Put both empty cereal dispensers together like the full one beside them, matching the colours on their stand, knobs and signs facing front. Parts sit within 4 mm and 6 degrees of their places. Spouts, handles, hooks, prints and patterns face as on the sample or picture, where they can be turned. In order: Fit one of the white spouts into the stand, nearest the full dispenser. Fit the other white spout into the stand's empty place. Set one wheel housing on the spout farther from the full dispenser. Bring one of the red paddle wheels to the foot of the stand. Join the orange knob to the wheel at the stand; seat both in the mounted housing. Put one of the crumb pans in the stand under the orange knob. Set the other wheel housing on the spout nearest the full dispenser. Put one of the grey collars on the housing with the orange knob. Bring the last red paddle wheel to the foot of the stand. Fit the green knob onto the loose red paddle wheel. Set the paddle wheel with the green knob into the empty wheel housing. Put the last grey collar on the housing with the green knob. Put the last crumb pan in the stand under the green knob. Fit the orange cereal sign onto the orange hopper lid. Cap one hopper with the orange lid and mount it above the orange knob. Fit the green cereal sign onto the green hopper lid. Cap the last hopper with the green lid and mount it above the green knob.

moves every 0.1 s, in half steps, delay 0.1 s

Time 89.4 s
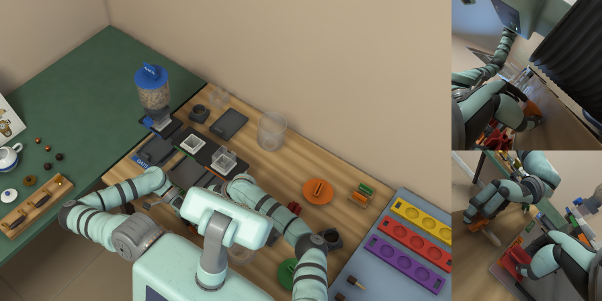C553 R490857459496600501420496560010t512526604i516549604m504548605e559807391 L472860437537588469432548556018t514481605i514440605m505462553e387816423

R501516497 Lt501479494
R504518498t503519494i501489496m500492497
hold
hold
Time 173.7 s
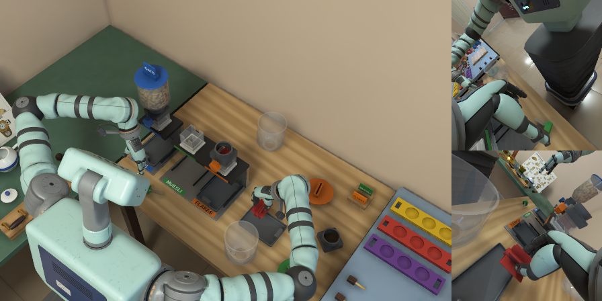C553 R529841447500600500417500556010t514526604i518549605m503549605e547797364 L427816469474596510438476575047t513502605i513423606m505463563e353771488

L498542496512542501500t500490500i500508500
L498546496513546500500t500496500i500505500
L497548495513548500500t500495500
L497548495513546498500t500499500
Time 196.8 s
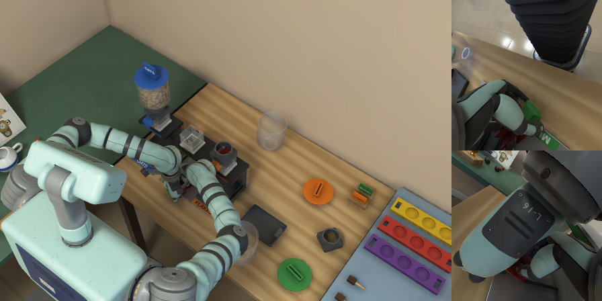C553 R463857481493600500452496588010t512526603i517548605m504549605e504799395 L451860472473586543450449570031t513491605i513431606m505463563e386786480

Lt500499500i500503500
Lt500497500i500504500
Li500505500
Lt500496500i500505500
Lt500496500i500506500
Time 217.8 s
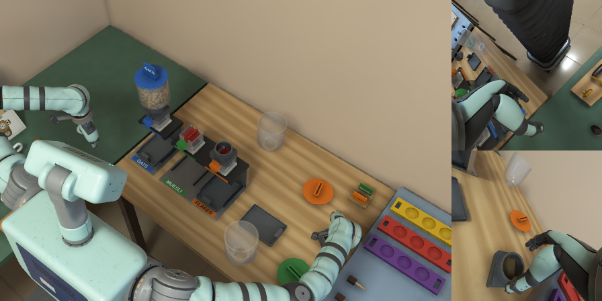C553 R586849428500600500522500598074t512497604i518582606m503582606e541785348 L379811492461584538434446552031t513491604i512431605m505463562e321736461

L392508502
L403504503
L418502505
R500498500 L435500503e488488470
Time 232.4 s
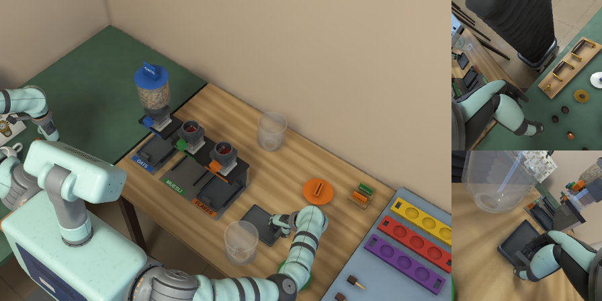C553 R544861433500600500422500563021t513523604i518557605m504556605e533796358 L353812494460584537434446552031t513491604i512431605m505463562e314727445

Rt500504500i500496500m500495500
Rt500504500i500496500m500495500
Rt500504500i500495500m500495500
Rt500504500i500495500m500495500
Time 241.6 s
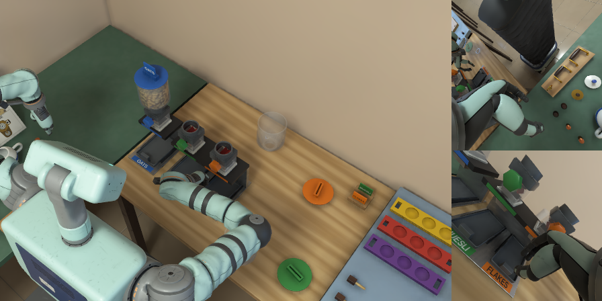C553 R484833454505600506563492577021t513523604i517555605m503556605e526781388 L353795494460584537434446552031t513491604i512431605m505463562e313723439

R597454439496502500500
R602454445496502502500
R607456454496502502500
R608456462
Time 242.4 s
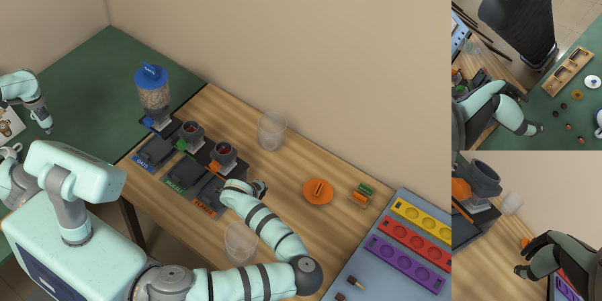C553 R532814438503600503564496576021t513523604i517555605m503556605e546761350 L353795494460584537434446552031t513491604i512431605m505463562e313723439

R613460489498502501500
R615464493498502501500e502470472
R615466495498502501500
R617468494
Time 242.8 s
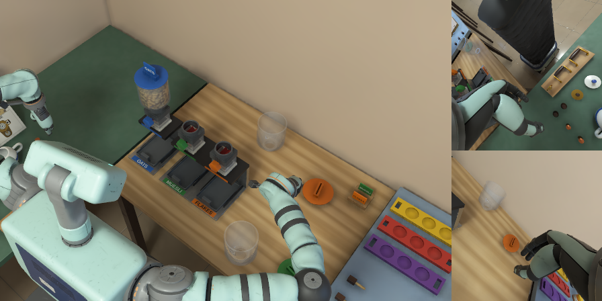C553 R557806436502600501565498576021t513523604i517555605m503556605e547755344 L353795494460584537434446552031t513491604i512431605m505463562e313723439

R616472492500500500500
R608478489498500501500
R599484485498502501500
R582492482
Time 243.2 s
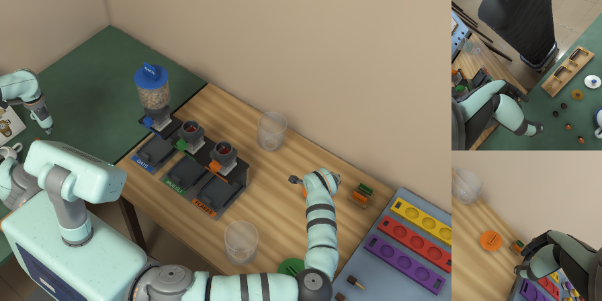C553 R579802435500600500566500576021t513523604i517555605m503556605e547754345 L353795494460584537434446552031t513491604i512431605m505463562e313723439

R565496482
R534498488
hold
hold
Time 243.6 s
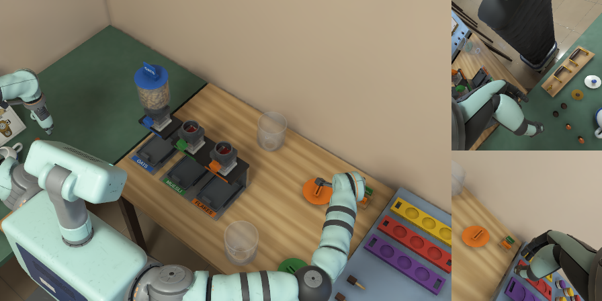C553 R591801432500600500566500575021t513523604i517555605m503556605e547755346 L354795494460584537434446552031t513491604i512431605m505463562e313723439

hold
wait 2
R497498499
hold
R497498499
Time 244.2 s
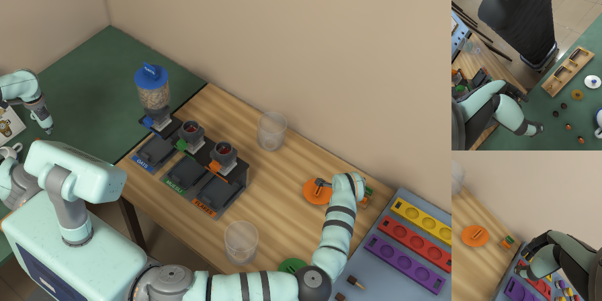C553 R591801432501600500566500575021t513523604i517555605m503556605e547755346 L353795494460584537434446552031t513491604i512431605m505463562e313723439

hold
hold
B501500500
B509500500
B524499499
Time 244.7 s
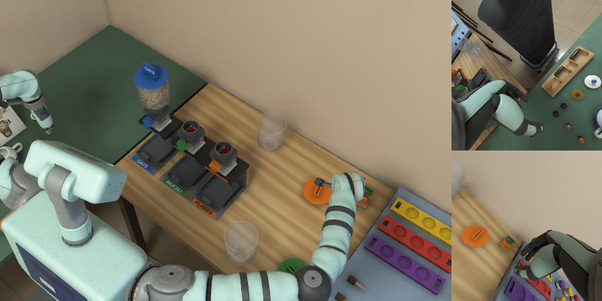C553 R591801432501600501566499575021t513523604i517555605m503556605e547755347 L354795494460584538434446551031t513491604i512431605m505463562e314723440

B537499499
B541499499
B538499499
B527500500
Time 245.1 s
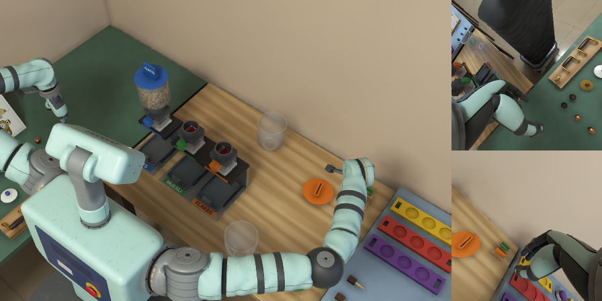C553 R603803448500600499566500575021t513523604i517555605m503556605e557756360 L366796510460584537434446552031t513491604i512431605m505463562e324723454

hold
R486482480502500499500
hold
hold
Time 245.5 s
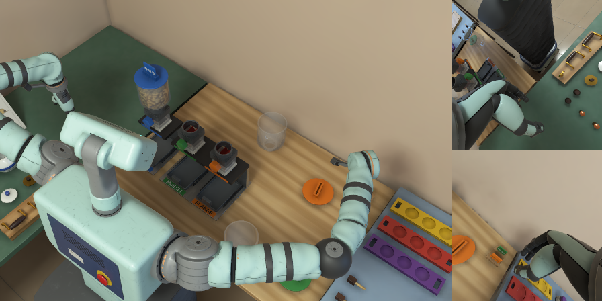C553 R602800447501600501566499575021t513523604i517555605m503556605e559755361 L365794509460584538434445551031t513491604i512431605m505463562e325722455

R508508512
hold
hold
hold
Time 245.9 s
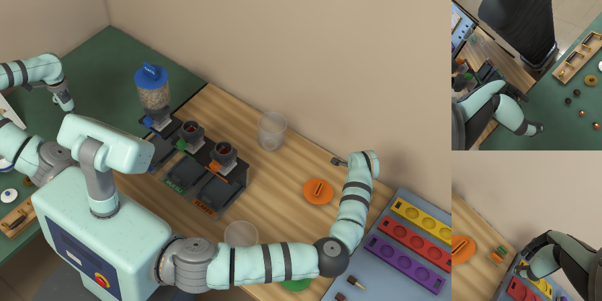C553 R604802449500600500566500575021t513523604i517555605m503556605e559756363 L367795511460584537434446552031t513491604i512431605m505463562e326723456

hold
hold
R500500500
R502510504e501516506 L502508504e505504506
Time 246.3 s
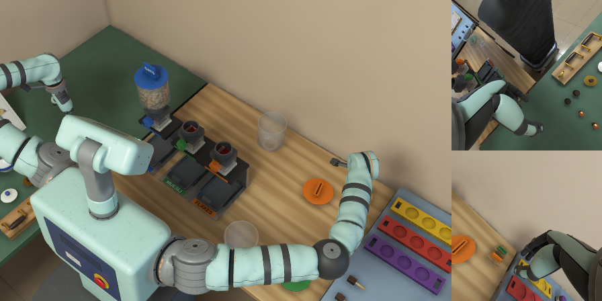C553 R603801448500600500566500575021t513523604i517555605m503556605e559756363 L366795510460584537434446552031t513491604i512431605m505463562e325723456

R501522502e504534503 L501520502e511508504
R499532498e507546501 L499530498e514516502
R499540498500500500500e509552500 L501538497498500501500e517522503
R499548498e510558502 L499548498e519528506
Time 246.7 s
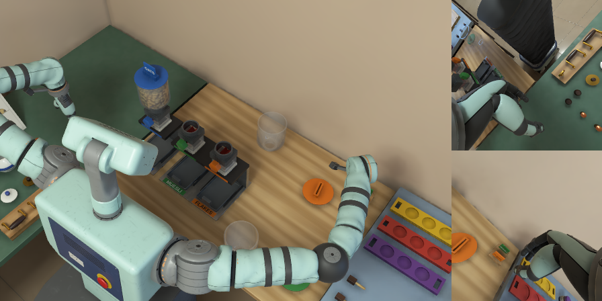C553 R604810449500600500566500575021t513523604i517555605m503556605e560765363 L366802511460584537434446552031t513491604i512431605m505463562e328726457

R499548498498500501500e510556502 L499548498e517530503
R499540498e510550502 L499538498e515528499
R499536498e509546500 L499536498e515528499
R499536498e509546500 L499536498e516530501
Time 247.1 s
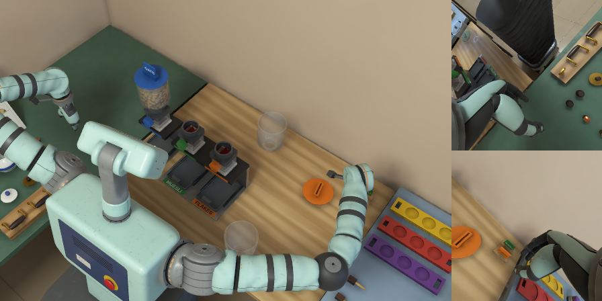C553 R604821449500600499566501575021t513523604i517555605m503556605e562776362 L367813511460584536434446552031t513491604i512431605m505463562e332732456

R499538498e509548500 L496538497e516532501
R499534498e509544500 L497534499e517532498
R499534498e511544499 L499534498e517532498
R499534498e509546500 L499536498e517534498
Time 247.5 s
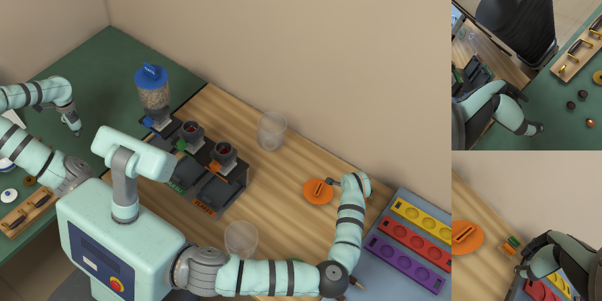C553 R604830449500600499566501575021t513523604i517555605m503556605e564786361 L366822511460584536434446552031t513491604i512431605m505463562e336739455

R499536498e509546500 L499536498e517536498
R499534498e509544500 L499536498e516538496
R497532499e509544500 L498534496e504554494
R498530496e509544500 L496532497e475590490
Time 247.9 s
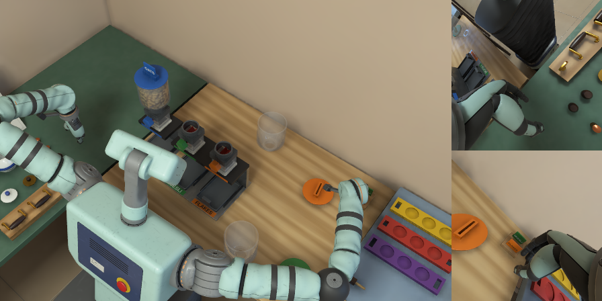C553 R604838449500600499566501575021t513523604i517555605m503556605e567796360 L367831511460584537434446552031t513491604i512431605m505463562e338748453

R498526496e508542498 L496530497e452630489
R496518497502500499500e508538498 L496524497e449660492
Re506526499 L498516501e468622503
R496494497502500499500 Le489550510
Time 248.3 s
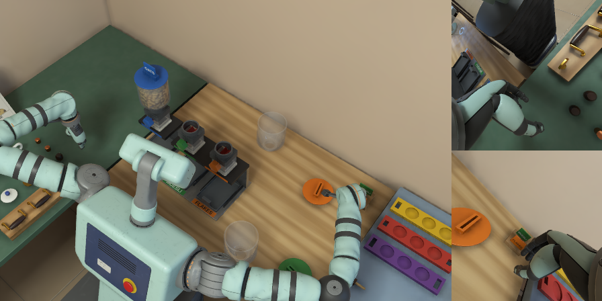C553 R603843449500600499566500575021t513523604i517555605m503556605e568803359 L366837511460584537434446552031t513491604i512431605m505463562e329777450

R500492496
hold
hold
hold
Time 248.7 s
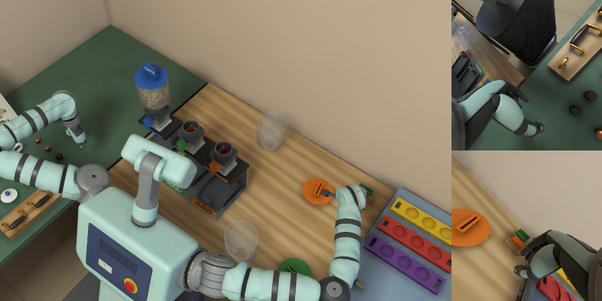C553 R604842448500600500566500575021t513523604i517555605m503556605e568802359 L366836511460584537434446552031t513491604i512431605m505463562e328778451

L500500500 E495498
E476485
E445466
E414445
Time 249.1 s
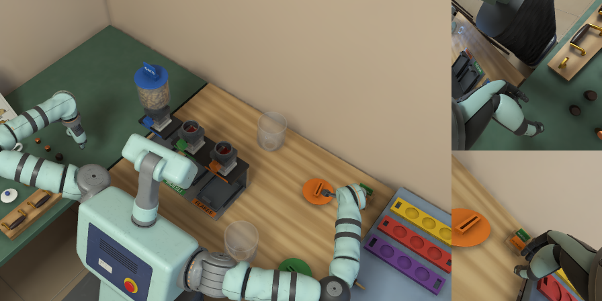C553 R604842448500600500566500575021t513523604i517555605m503556605e568803359 L366837511460584536434446552031t513491604i512431605m505463562e328778451

E394433
E393431
E410442
E442463
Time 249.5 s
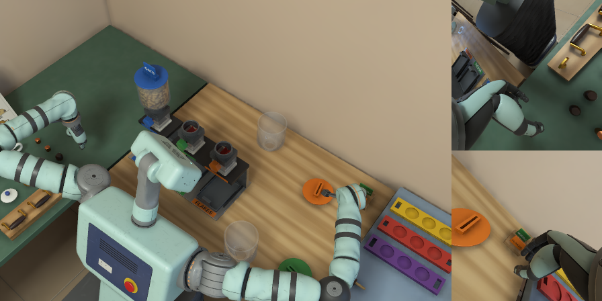C553 R604842448500600500566500575021t513523604i517555605m503556605e568803359 L366837511460584536434446552031t513491604i512431605m505463562e329778451

hold
R498498499
hold
hold
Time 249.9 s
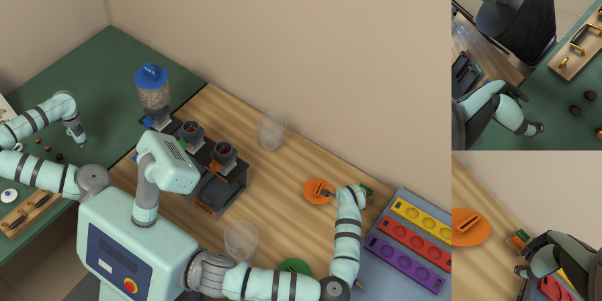C553 R604842448500600500566500575021t513523604i517555605m503556605e568803359 L366837511460584536434446552031t513491604i512431605m505463562e329778451

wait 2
R515500519
R531504540
R539514553
R544518558
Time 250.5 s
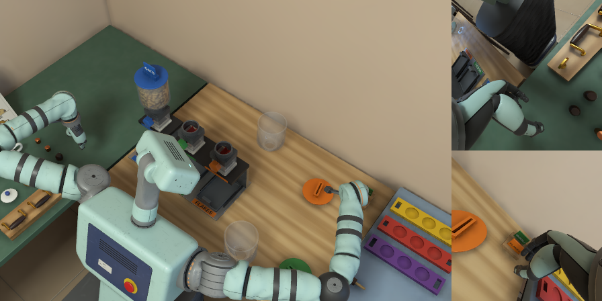C553 R610844456500600500566500575021t513523604i517555605m503556605e570808369 L366837511460584536434446552031t513491604i512431605m505463562e329778451

R539516553
R532512542
R517506523
hold
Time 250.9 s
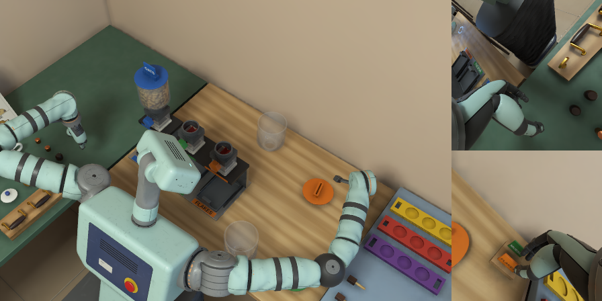C553 R616847465500600500566501575021t513523604i517555605m503556605e569812382 L366837511460584536434446552031t513491604i512431605m505463562e329778451

hold
hold
R495518497500494500500
R492538498500488500500
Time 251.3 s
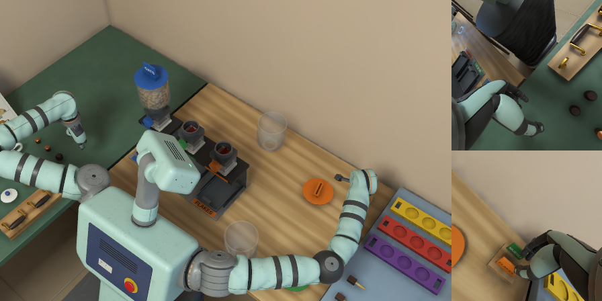C553 R616848465500600500566500575021t513523604i517555605m503556605e569813381 L366837511460584536434446552031t513491604i512431605m505463562e328778451

R495540497500490500500
R497530496
R498514499
R498502499
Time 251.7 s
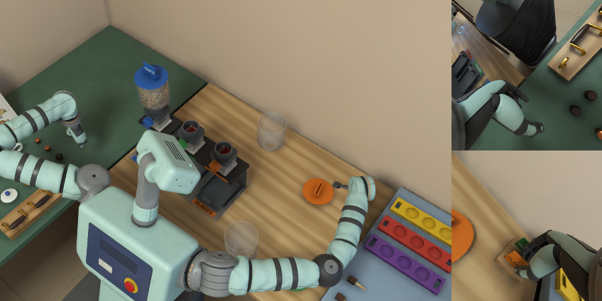C553 R616856465500600500561500579021t513523604i517555605m503556605e569817381 L366837511460584536434446552031t513491604i512431605m505463562e328778451

hold
Rt500503500i500498500m500497500
Rt500505500i500495500m500495500
Rt500505500
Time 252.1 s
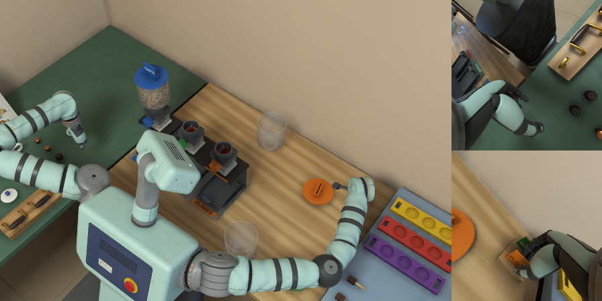C553 R616856465500600500561500579016t513525605i517554605m503553605e569817380 L366837511460584536434446552031t513491604i512431605m505463562e328778451

Rt500505500i500495500m500495500
Rt500505500i500495500m500495500
Rt500505500i500495500m500495500
Rt500505500i500495500m500495500
